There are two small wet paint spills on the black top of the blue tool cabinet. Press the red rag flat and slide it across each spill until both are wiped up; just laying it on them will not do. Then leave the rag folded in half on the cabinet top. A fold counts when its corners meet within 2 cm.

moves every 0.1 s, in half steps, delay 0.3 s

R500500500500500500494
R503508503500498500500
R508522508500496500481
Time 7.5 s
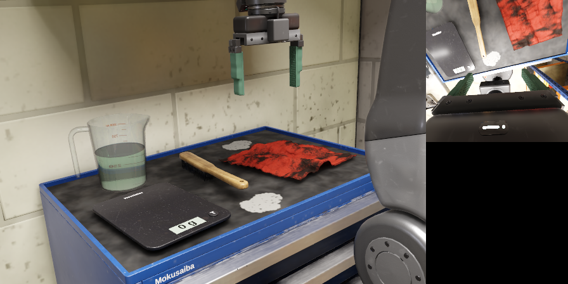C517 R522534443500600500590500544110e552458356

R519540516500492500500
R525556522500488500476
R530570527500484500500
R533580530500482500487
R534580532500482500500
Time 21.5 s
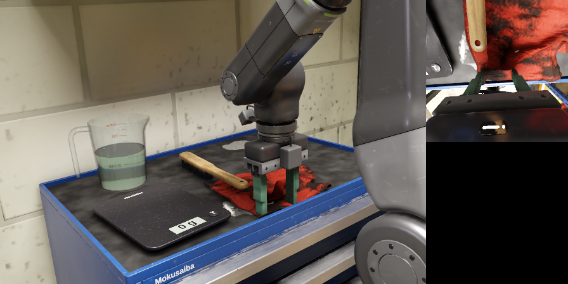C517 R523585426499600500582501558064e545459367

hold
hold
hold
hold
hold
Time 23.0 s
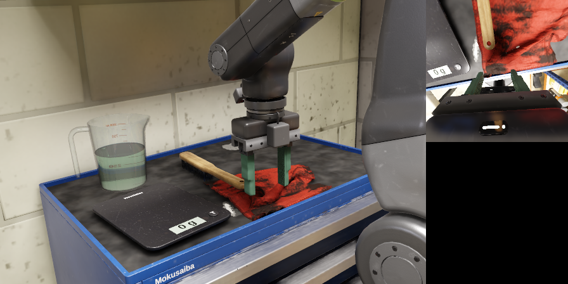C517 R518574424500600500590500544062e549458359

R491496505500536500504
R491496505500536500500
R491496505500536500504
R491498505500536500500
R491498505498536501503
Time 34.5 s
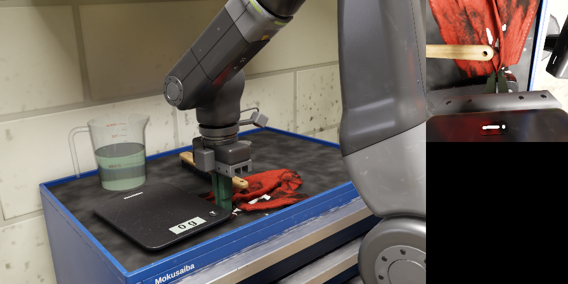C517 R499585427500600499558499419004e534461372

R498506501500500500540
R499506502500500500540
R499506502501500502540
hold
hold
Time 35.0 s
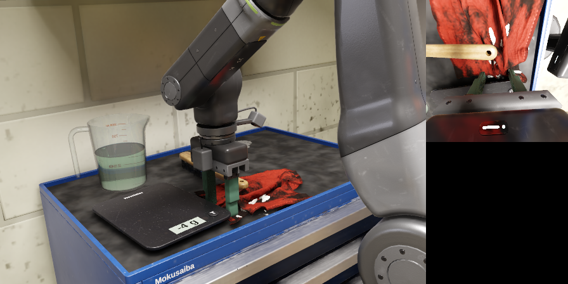C517 R498585428500600500558499418063e533462372

R501506498502500499500
hold
hold
hold
hold
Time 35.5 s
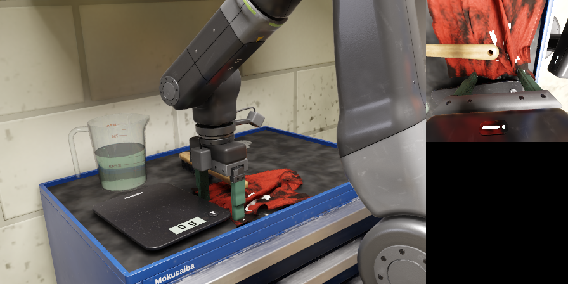C517 R498585429501600499558499419092e533462373

R489506513501500502508
R478506527501500502516
R477506529
R484506519
R504506493
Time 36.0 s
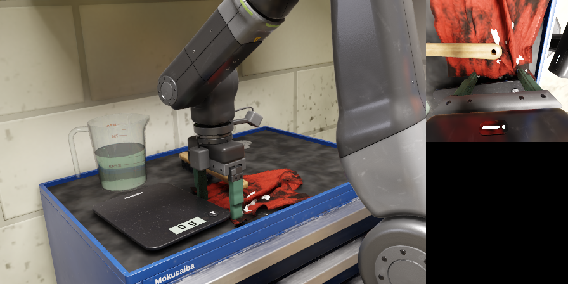C517 R496585430501600499558499419094e532462374

R520506474
R508506490
R486506518
hold
R499506502
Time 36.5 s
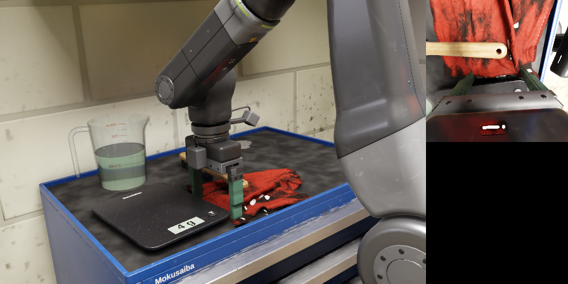C517 R496585431500600499558499419108e531463375

R514506482
R523506469
R518506476
hold
hold
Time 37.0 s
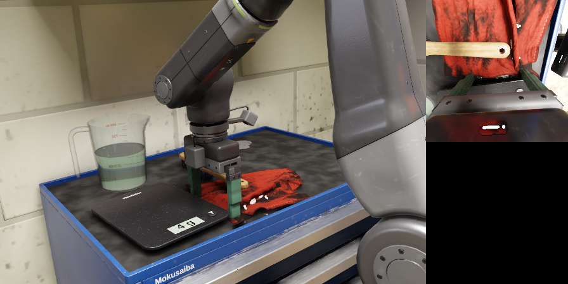C517 R496585431500600499558499419108e531463375

hold
hold
hold
hold
hold
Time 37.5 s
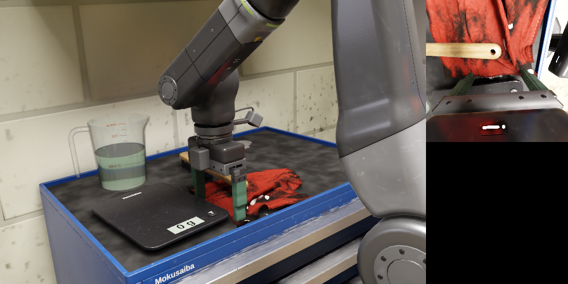C517 R497585429500600499558499419108e532462373

R514506505
R524506512
R517506508
R504506501
R512506505
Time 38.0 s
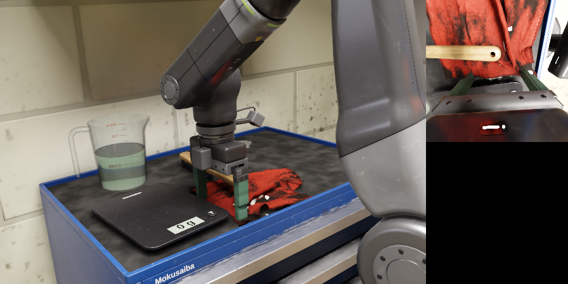C517 R499585430500600499558499419108e533462374

R525506514
R522506513
hold
hold
hold
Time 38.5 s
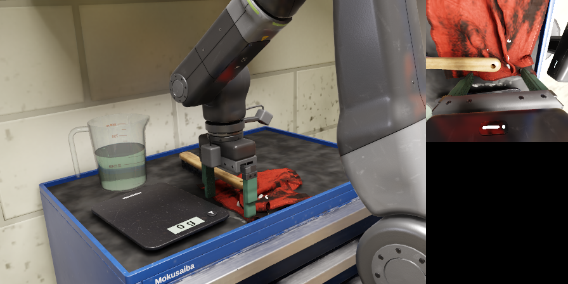C517 R502585432500600499558499418108e534462374

R503484503
R507460509
R510436514502494501500
R514426519502488499500
R515446525500476500500
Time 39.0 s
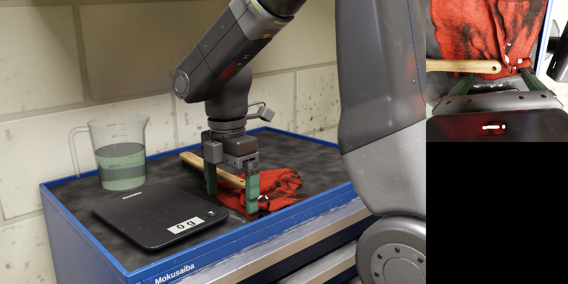C517 R503583433500600499558499418108e535462374

R517474531500466500497
R517492531500464500500
R516498529500464500500
R518500528500462500500
R518500528500462500496
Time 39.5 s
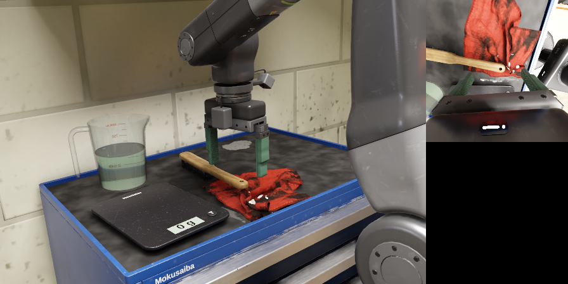C517 R507570440500600500574500432108e540460370

R518500528500462500500
R516500529502462499500
R516500529502462499500
R516500527500464500500
R518498528500464500500
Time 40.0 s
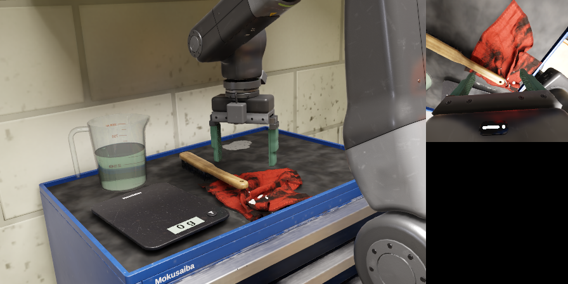C517 R511570448500600499593500463102e539461375

R518498528500462500496
R518500528500462500500
R516500529502462499495
R516504527502462499500
R516510527500464500500
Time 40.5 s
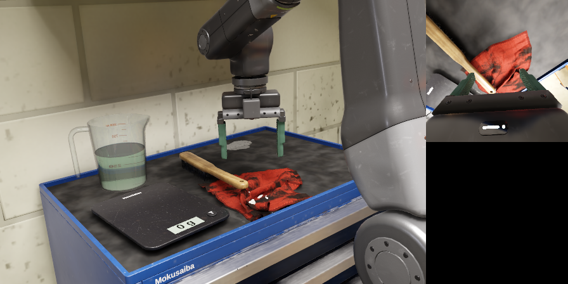C517 R516570456500600499600500498102e539463380

R515528525500472500500
R512546520500480500500
R508554512
R505552505502496499500
R504542499
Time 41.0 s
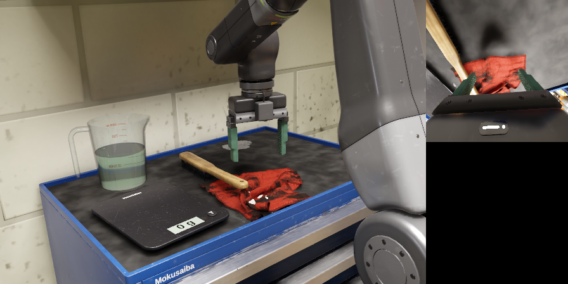C517 R520574464500600500596500529097e538465387

R502528501
R514514513500502500500
R526504526
R537504537500500500497
R543504544
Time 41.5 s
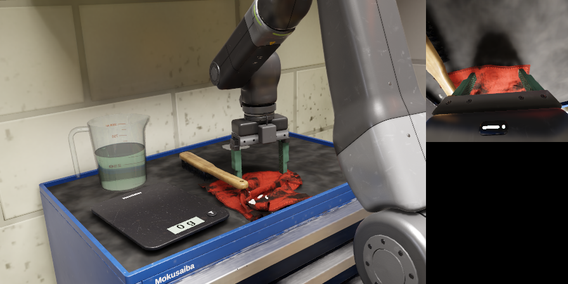C517 R521585466500600500595500533097e535468395

R546504547
R543504550500500500496
R534504555500500500509
R521504561
R505504563
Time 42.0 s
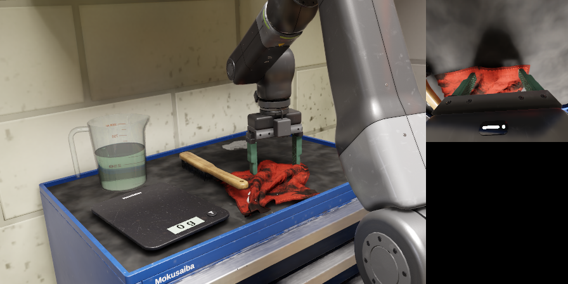C517 R531585478500600500595500532093e538471402

R490504563
R480504562
R475504561
R475504553
R480504541
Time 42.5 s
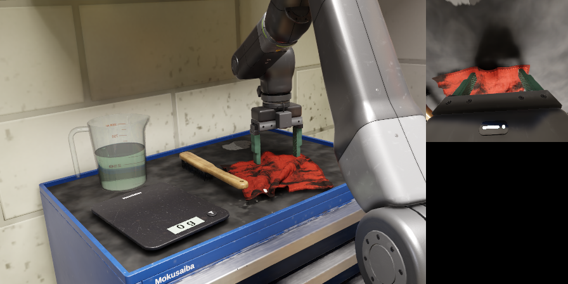C517 R534585494500600500595500533096e538478414

R487504522
hold
hold
hold
hold
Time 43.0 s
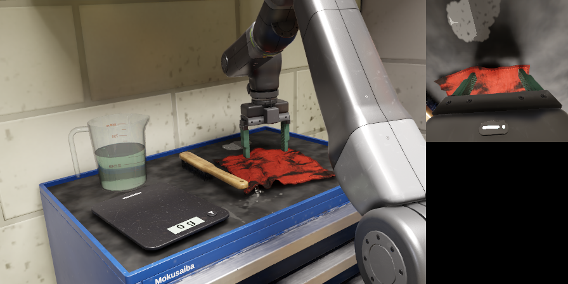C517 R529585505500600500595500533096e535485422

hold
hold
hold
R493488496
R483472492
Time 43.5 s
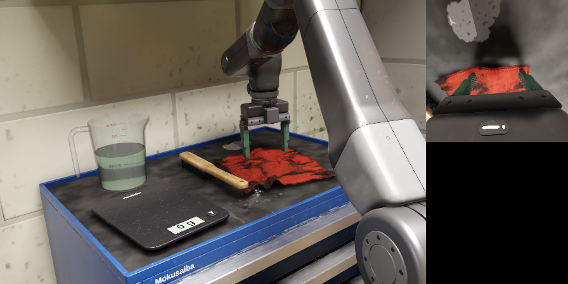C517 R529585505500600500595500533096e535485422

R464462483500490500500
R448466477500480500500
R439482473500474500500
R441502475500474500500
R457520481500484500500
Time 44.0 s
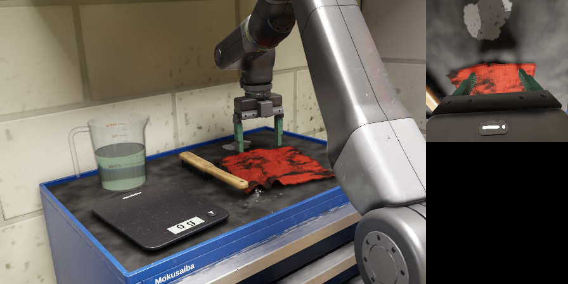C517 R523580503500600500593500538096e533483420

R478530489
R493530496
R496524499
R483512505501510502500
R466504511500524500500
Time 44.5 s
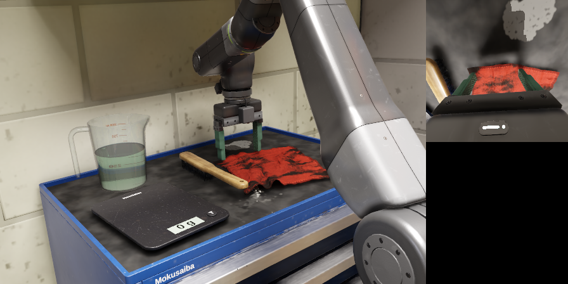C517 R512584499500600500586500551096e528483417

R451504520500532500500
R446504521500536500500
R446504521500536500500
R446504521500536500500
R450504520500534500500
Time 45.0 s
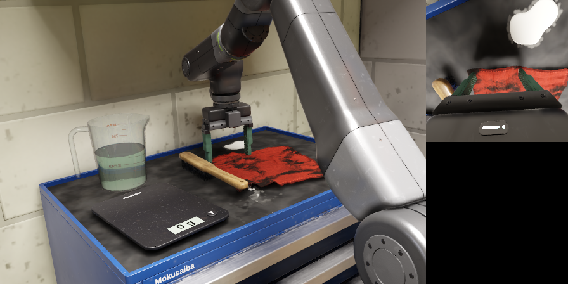C517 R504585502500600500594500534096e524486420

R457504516500530500500
R475504509500518500500
R490504501
hold
hold
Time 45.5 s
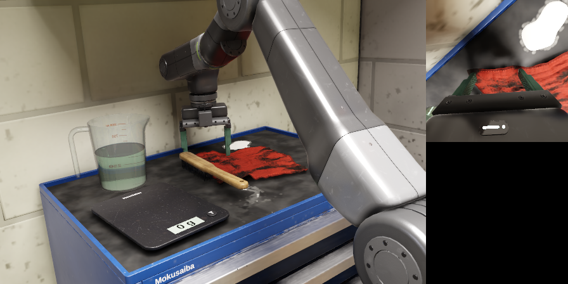C517 R491585507500600500600500505095e517494424

hold
hold
R508484500500502500500
R517466502500506500493
R526462505500518500495
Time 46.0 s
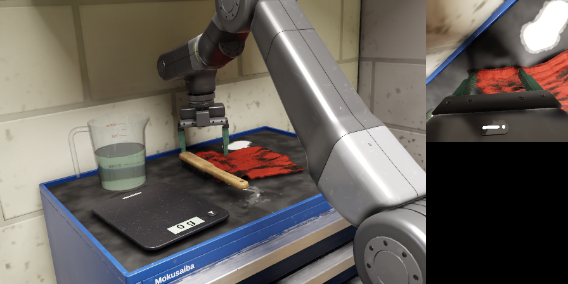C517 R490585507500600500600500504095e516494424

R528470505500530500491
R526482505500534500500
R524490506500536500494
R524496504500536500500
R522498504500536500489
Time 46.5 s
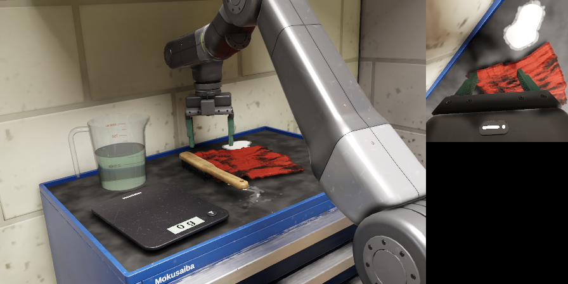C517 R496579509500600500599500488088e519492424

R522498504500536500500
R521500502500536500485
R521498502500536500500
R521498502502536499495
R522498504502536499500
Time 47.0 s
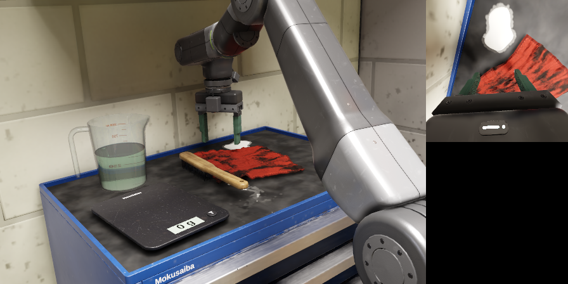C517 R502578511500600499589500455074e522491424

R522498504500536500496
R520498505500534500500
R519500503500534500495
R521500502500536500500
R521498502500536500496
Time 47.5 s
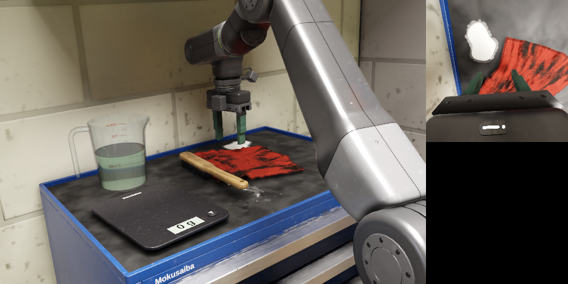C517 R508578512500600500569500427064e525491425

R521498502500536500500
R520498505500536500495
R520498505500536500500
R521498502500534500496
R521498502500534500500
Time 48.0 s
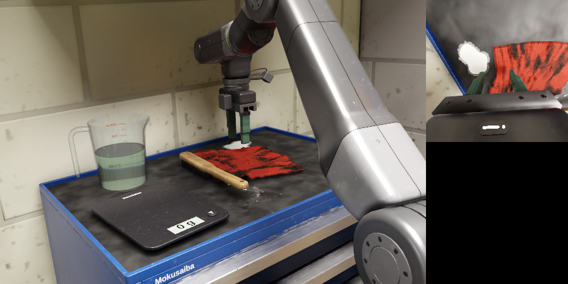C517 R513578514500600500540500408051e527491426

R521498502500536500495
R522502504500536500500
R522506504502534499500
R521518502502526499500
R519530501500518500500
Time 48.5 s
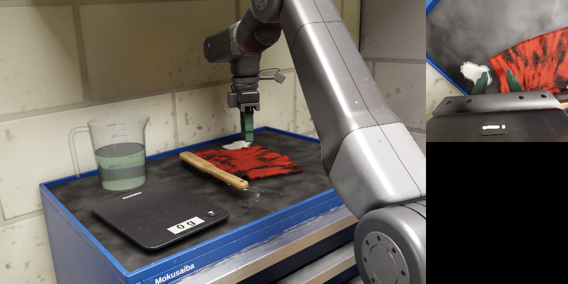C517 R519578515500600499507500400041e530491427

R511534501
R504526501500502500500
R501512498
hold
R499502498
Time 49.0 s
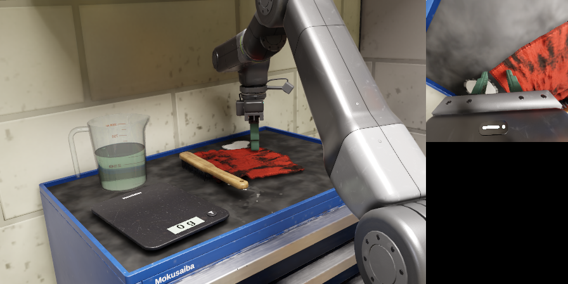C517 R523585516500600500489500401041e532493430

hold
hold
hold
R499502496500500500486
R499502496500500500473
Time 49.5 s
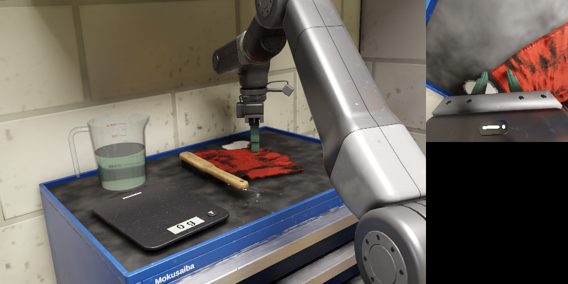C517 R524586516500600500489500401042e532494430

R498502494
R500502494502500499465
R500502494
R499502496500500500490
R499502496500500500495
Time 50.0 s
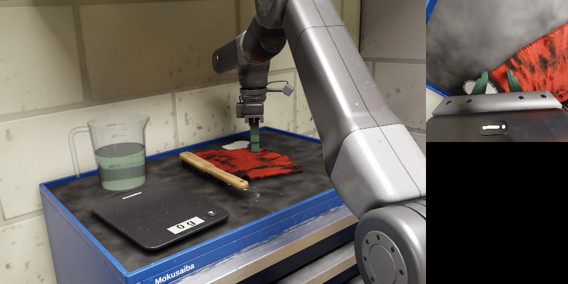C517 R523586516500600499489499401033e532493430

R498502494
hold
R498502494
R498502494
R498500494
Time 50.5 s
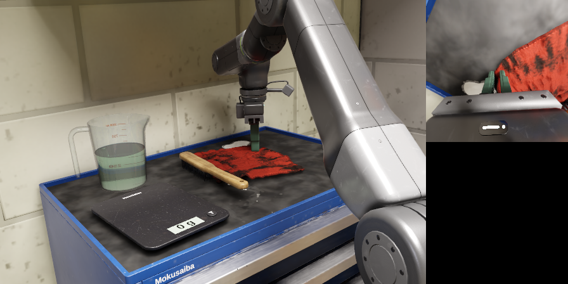C517 R523585515500600500488500401012e532493429

R501486496
R503470497
R506456498500498500500
R506450500
R506448507500496500500
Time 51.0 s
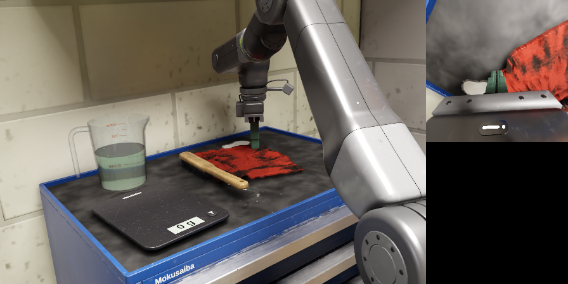C517 R523584515500600500488500401002e532492428

R508450512500492500500
R508458514500492500500
R507466511500492500500
R504480505
hold
